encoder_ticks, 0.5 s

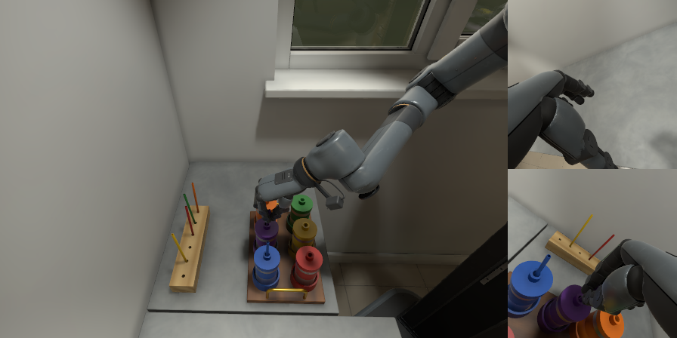R joints -19 36 -14 114 -8 -63 65, 447 -386 185, 5 -4 -100, 82 -57 6, 0, tips 17 41 124, 24 51 125, 6 51 125, -13 40 63. L joints -6 11 -40 130 -18 -89 36, 430 84 303, 0 0 -100, -100 0 0, 96, tips 17 13 122, 29 -106 123, 6 -107 125, -18 -107 121. Torso joints 886. Base. Camera 661 -81 686, -35 -64 -69, -87 49 -1
1830,2455,1885,3339,1955,1334,2790,0,17,41,124,24,51,125,6,51,125,-13,40,63,1979,2175,1591,3525,1839,1037,2460,96,17,13,122,29,-106,123,6,-107,125,-18,-107,121,886,0,0,2048

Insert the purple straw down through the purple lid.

1831,2447,1878,3316,1941,1355,2799,0,17,44,123,24,50,124,6,50,124,-13,40,63,1979,2174,1591,3524,1839,1037,2460,96,17,13,122,29,-106,123,6,-107,125,-18,-107,121,886,0,0,2048
